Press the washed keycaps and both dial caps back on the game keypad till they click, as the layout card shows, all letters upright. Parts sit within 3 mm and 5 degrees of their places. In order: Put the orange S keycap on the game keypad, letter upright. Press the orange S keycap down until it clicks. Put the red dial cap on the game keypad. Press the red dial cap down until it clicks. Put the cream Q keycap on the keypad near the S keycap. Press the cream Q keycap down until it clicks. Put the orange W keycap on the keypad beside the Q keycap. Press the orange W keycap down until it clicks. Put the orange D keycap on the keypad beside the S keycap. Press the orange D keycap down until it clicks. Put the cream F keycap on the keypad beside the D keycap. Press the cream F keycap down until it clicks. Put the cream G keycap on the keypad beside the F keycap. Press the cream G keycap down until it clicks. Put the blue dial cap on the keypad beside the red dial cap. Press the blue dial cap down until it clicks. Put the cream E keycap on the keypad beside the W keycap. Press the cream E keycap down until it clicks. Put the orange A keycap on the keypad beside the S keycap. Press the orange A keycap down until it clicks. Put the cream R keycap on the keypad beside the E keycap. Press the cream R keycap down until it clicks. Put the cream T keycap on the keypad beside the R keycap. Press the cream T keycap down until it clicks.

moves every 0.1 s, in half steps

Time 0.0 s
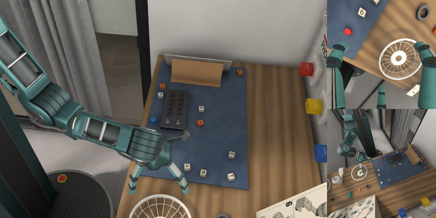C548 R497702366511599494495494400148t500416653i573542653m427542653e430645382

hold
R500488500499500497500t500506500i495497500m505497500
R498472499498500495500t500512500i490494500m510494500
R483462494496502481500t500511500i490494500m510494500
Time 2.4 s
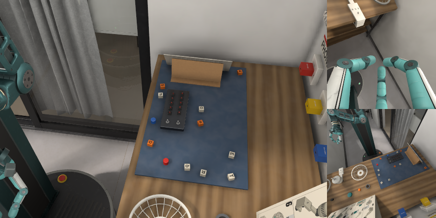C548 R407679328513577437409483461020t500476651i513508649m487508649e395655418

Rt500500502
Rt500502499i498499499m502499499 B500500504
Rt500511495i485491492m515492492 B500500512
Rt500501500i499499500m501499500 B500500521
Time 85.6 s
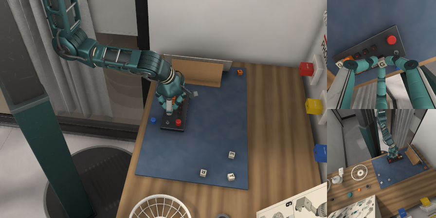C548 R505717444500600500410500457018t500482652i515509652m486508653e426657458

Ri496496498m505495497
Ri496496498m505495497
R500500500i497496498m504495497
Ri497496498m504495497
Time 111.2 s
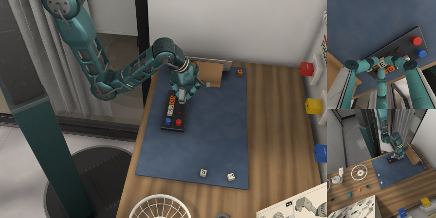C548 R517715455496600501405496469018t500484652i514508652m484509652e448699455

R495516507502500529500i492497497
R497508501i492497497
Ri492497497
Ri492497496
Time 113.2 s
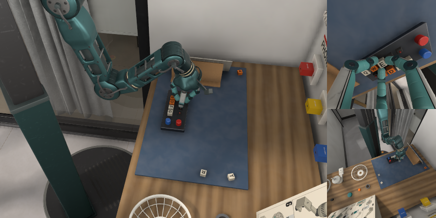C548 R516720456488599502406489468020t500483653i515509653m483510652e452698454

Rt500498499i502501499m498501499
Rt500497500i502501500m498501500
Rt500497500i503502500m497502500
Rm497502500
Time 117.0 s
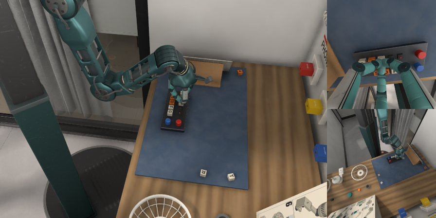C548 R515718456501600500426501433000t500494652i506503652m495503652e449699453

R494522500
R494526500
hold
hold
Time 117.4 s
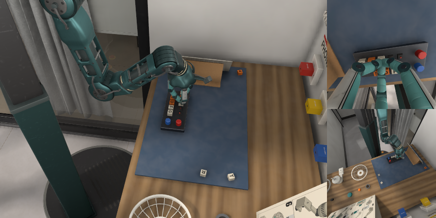C548 R515718456502600500426502433000t500494652i506503652m495503652e448699454

R498508499
R504488501499498502500t500529479i467481468m535480466
R520450516500496477500t500519486i476486479m526485478
R535418531502492449500t500499496i496498494m504498493
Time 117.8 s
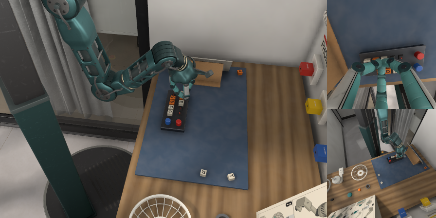C548 R517714457508600500427506432000t500494652i506503652m495503652e449699454

R554412549506490436500t500485500i512507500m488507500
R573422560507490432500t500484501i514508501m486508500
R588430566511492438500
R594440566513494449500
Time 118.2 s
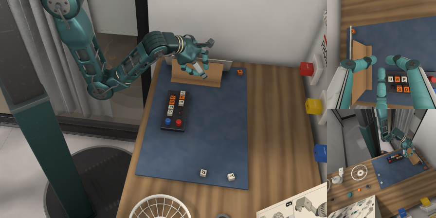C548 R533696469552585506443540428024t500479652i517510652m483510652e445699456

R603448567513496466500
R606456569514500482500
R609476572516504493500
R609504574516506504500
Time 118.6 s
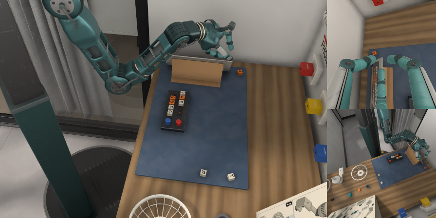C548 R559687485564575515450556434029t500477653i520511652m481511652e459696459

R599540572511508521500
R583570568505510538500
R559578557496508550500
R539572543487506557500
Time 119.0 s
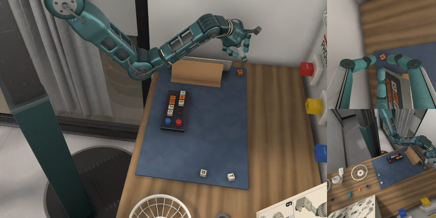C548 R574701498540591512431538438029t500477653i520511652m481511652e478686466

R528566534484504558500
R520558525487502551500
R514554518488502542500
R508548512490502531500
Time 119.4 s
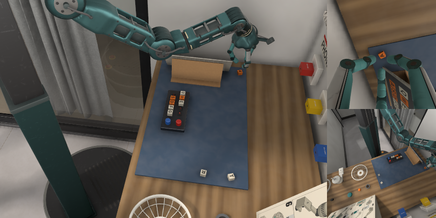C548 R577714503505600502422505437029t500477653i520511652m481511652e496669474

R502540505494500517500
R497530501
hold
R498504499502500501500
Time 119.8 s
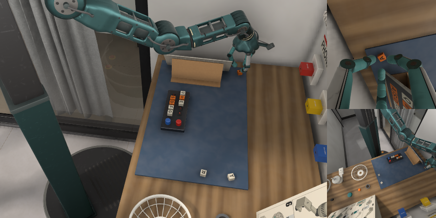C548 R577719504500600500422500437029t500477653i520511652m481511652e499664475

hold
R503500499500500500500
hold
hold
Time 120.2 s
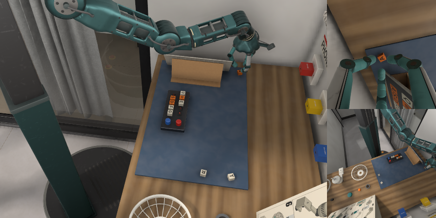C548 R577719503500600500422500437029t500477653i520511652m481511652e500664475

R499512502
R499524502
R499528502
R500522500
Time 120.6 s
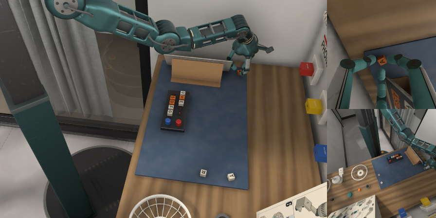C548 R577724504500600500422500437029t500477653i520511652m481511652e500664475

R500516500
R498510499t500503500i498499500m502499500
R500504500t500505500i496498500m504498500
Rt500505500
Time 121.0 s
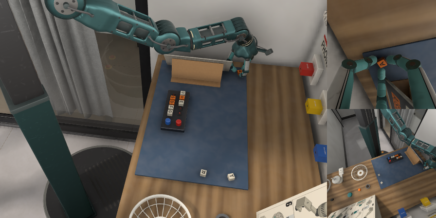C548 R577726504500600500422500437024t500481653i518510652m483510652e500664475

Rt500505500i496498500m504498500
Rt500505500i496498500m504498500
Rt500501500i496497500m499500500
Rt500503498i496498498m504498498
Rt500507496i492496495m508495495
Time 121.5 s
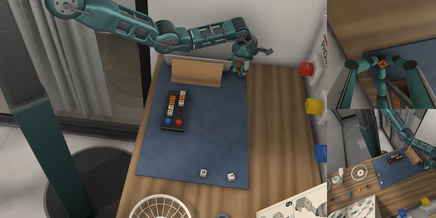C548 R577726504500600500422500437020t500483653i515509653m483510653e500664475

Rt500506497i495497497m507496497
Rt500505498
hold
Rt500504498
hold
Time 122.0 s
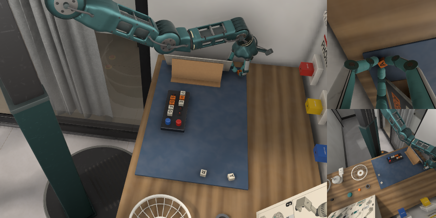C548 R577726504500600500422500437018t500483652i515509652m484509652e500664475

R500498500
R500486500501502498500
R503472499503500493500
R508460495507498475500
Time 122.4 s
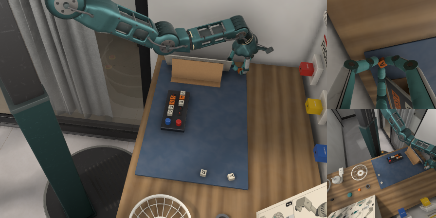C548 R577724504501600501422501438018t500483652i515509652m484509652e498666475

R517452489512496458500
R529448481515490439500
R546444470515484422500t500506498i494497497m507495497
R552448454506482423500i493497497m508495496
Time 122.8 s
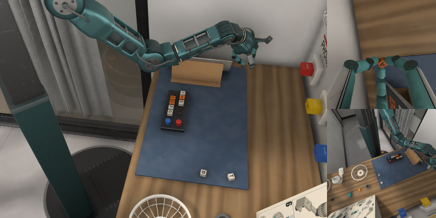C548 R585711500543589512436540434018t500483652i515509652m484509652e485681468

R552452437494480438500m508495496
R531468420479476460500t500506497
R497488402466474478500m508495496
R461506401462474498500t500504498i496498498m505496497
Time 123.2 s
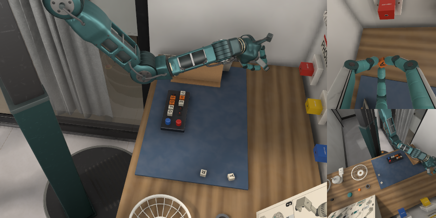C548 R591704484568573511464546419018t500484652i515508652m484509652e481685459

R435516408467478519500m505496497
R423530421473482543500t500505498i495498497m506495497
R422540431477484566500t500506498i494497497m507495497
R429550440482488581500i493497497m508494496
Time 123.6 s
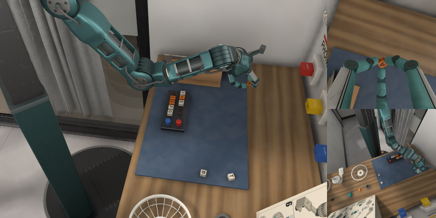C548 R577709468550586505469523408018t500483652i515509652m484509652e482684452

R443558454489492584500t500506497i493497497m508494496
R463552473495494562500i493497497m508494496
R483540489496498533500i493497497m508494496
R494526498498500512500t500505498i494498498m507495497
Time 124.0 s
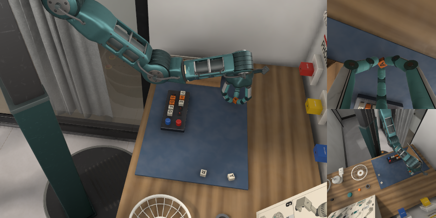C548 R565722459501600500470500405018t500484652i515508652m484509652e494673450

Rt500504498i496499498m506495497
Rm506495497
Rm506495497
Rm506495497
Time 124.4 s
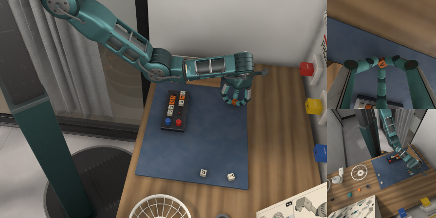C548 R565723459500600500470500405018t500483652i515509652m484509652e495673450

R499504502
R499508502
R500512500
R500512500i495498499m506495497
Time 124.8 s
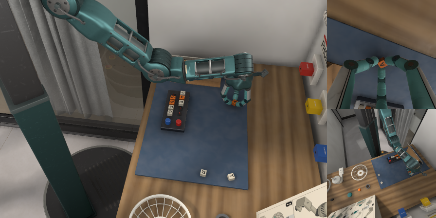C548 R565724459500600500470500405018t500483652i515509652m484509652e494673450

R500510500i495498498m507495496
R500506500i495498498m507495496
Rt500502499i498499499m503498498
Rt500501500i501500500m500500501
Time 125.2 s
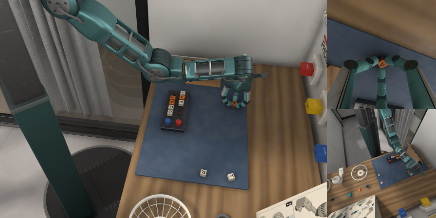C548 R565726459500600500469500405018t500483652i515509652m484509652e494673450

Rt500499500m499501500
Rt500498500i502501500m498501500
Rt500497500i502501500m498501500
Rt500497500i503502500m498501500
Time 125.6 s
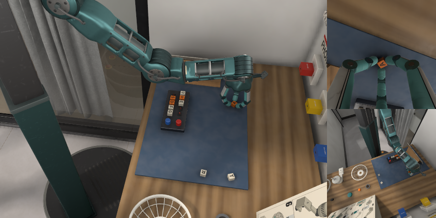C548 R565726459500600500469500405023t500481652i517510652m482510652e494673450

Rt500497500i502501500
hold
R500492500i501501500m499501500
R500482500t500499500
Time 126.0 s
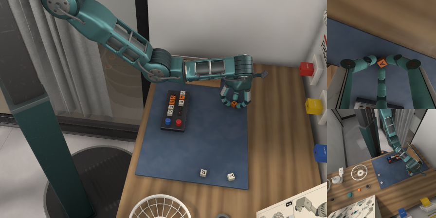C548 R565725459500600500470500405028t500478652i519511652m481511652e494673450

R500472500
R500468500
R500476500
hold
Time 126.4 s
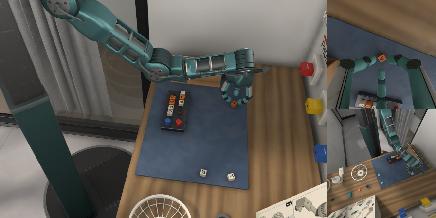C548 R565720459500600500470500405029t500477652i519511652m480511652e495672450

hold
R500498500
R500490500500494500500
R500484500501486498500
R500486500500466500500
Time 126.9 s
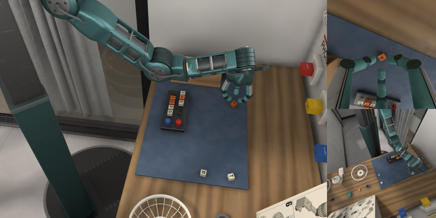C548 R565718459500600500474500403029t500477652i519511652m480511652e496672449

R501492498500448500500
R501500498500440500500
R500504500500442500500
R499510502500460500500
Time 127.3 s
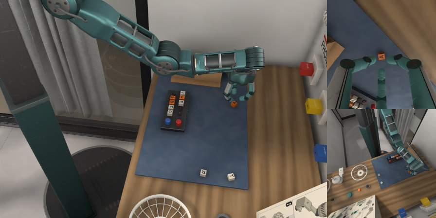C548 R565717459501600500515500401029t500477652i519511652m480511652e502664449

R499514502499478502500
R500510500
R500502500500498500500
hold
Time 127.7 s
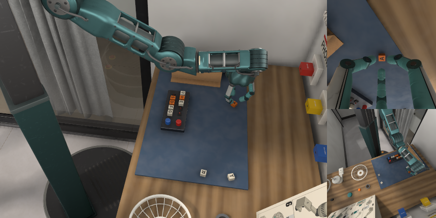C548 R565719459500600500525500403029t500477652i519511652m480511652e504661449

hold
R502512501500502500500
R502526501
R502528501
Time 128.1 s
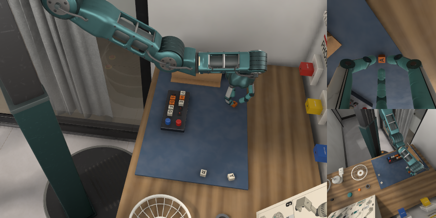C548 R565722459500600500524500403029t500477652i519511652m480511652e504661449

R502522501
R500514500
R500510500t500503500i498499500m502499500
Rt500505500i496498500m504498500
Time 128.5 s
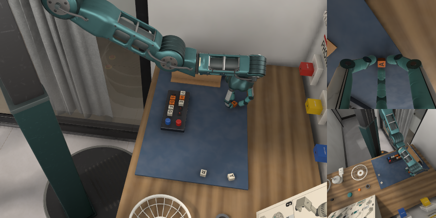C548 R565725459500600500524500403028t500478652i519511652m481511652e504660449

hold
R500500500t500505500i496498500m504498500
Rt500505500i496498500m504497500
Rt500499500i501500500m504497500
Rt500503498i496498498m503498498
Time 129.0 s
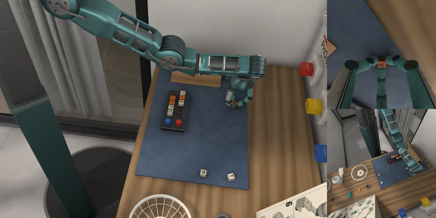C548 R565725459500600500524500403020t500483653i516509653m485509653e504660449

Rt500506497i492495496m507496496
Rt500506498i493496497m505497497
hold
hold
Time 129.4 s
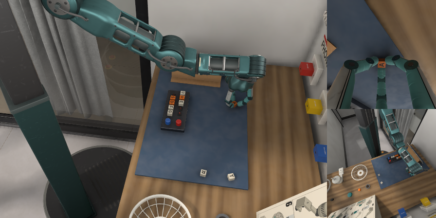C548 R565726459500600500524500403018t500483652i516509652m486508652e504660449

R500486500501500498500
R504472500501498492500
R529462492497480469500
R555458485492458448500
